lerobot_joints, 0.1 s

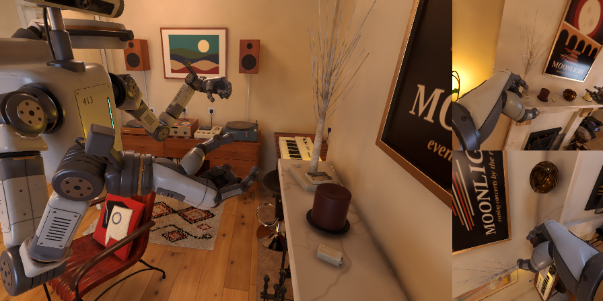R joints 12 21 21 131 -126 70 -60, 485 -206 250, 63 73 26, 68 -34 -65, 33, tips 15 14 125, 15 81 126, 6 44 74, -10 40 65, -21 39 59. L joints 4 39 54 108 106 -87 16, 366 323 251, 28 -87 -42, -91 -10 -40, 33, tips 15 -14 124, 15 -81 125, 6 -44 74, -10 -40 66, -21 -39 59. Torso joints 889. Camera 512 -558 408, -13 91 -39, 99 14 1
{"right_j1.pos": 11.6, "right_j2.pos": 21.5, "right_j3.pos": 21.0, "right_j4.pos": 130.7, "right_j5.pos": -126.3, "right_j6.pos": 70.0, "right_j7.pos": -60.2, "right_grip.pos": 35, "right_thumb_x.pos": 15.0, "right_thumb_y.pos": 13.6, "right_thumb_z.pos": 124.9, "right_index_x.pos": 15.5, "right_index_y.pos": 80.5, "right_index_z.pos": 125.7, "right_middle_x.pos": 5.9, "right_middle_y.pos": 43.6, "right_middle_z.pos": 73.8, "right_ring_x.pos": -10.0, "right_ring_y.pos": 40.2, "right_ring_z.pos": 65.2, "right_little_x.pos": -21.4, "right_little_y.pos": 39.0, "right_little_z.pos": 59.0, "left_j1.pos": 4.4, "left_j2.pos": 38.7, "left_j3.pos": 54.2, "left_j4.pos": 108.2, "left_j5.pos": 105.8, "left_j6.pos": -86.6, "left_j7.pos": 15.8, "left_grip.pos": 34, "left_thumb_x.pos": 15.1, "left_thumb_y.pos": -14.2, "left_thumb_z.pos": 124.2, "left_index_x.pos": 15.2, "left_index_y.pos": -80.8, "left_index_z.pos": 125.3, "left_middle_x.pos": 6.2, "left_middle_y.pos": -43.5, "left_middle_z.pos": 73.8, "left_ring_x.pos": -10.1, "left_ring_y.pos": -40.3, "left_ring_z.pos": 65.5, "left_little_x.pos": -21.4, "left_little_y.pos": -39.0, "left_little_z.pos": 58.9, "t1.pos": 888.8}

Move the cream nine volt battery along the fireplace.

{"right_j1.pos": 14.0, "right_j2.pos": 17.0, "right_j3.pos": 19.7, "right_j4.pos": 127.5, "right_j5.pos": -127.2, "right_j6.pos": 73.7, "right_j7.pos": -46.8, "right_grip.pos": 45, "right_thumb_x.pos": 14.6, "right_thumb_y.pos": 6.9, "right_thumb_z.pos": 124.9, "right_index_x.pos": 14.9, "right_index_y.pos": 87.4, "right_index_z.pos": 125.2, "right_middle_x.pos": 5.9, "right_middle_y.pos": 43.7, "right_middle_z.pos": 74.5, "right_ring_x.pos": -10.1, "right_ring_y.pos": 40.3, "right_ring_z.pos": 65.7, "right_little_x.pos": -21.1, "right_little_y.pos": 39.1, "right_little_z.pos": 59.6, "left_j1.pos": 9.8, "left_j2.pos": 40.3, "left_j3.pos": 46.7, "left_j4.pos": 103.0, "left_j5.pos": 105.9, "left_j6.pos": -87.4, "left_j7.pos": 1.5, "left_grip.pos": 45, "left_thumb_x.pos": 14.7, "left_thumb_y.pos": -7.5, "left_thumb_z.pos": 124.0, "left_index_x.pos": 14.6, "left_index_y.pos": -87.2, "left_index_z.pos": 125.5, "left_middle_x.pos": 6.2, "left_middle_y.pos": -43.7, "left_middle_z.pos": 74.5, "left_ring_x.pos": -10.2, "left_ring_y.pos": -40.4, "left_ring_z.pos": 65.9, "left_little_x.pos": -21.1, "left_little_y.pos": -39.0, "left_little_z.pos": 59.5, "t1.pos": 888.8}
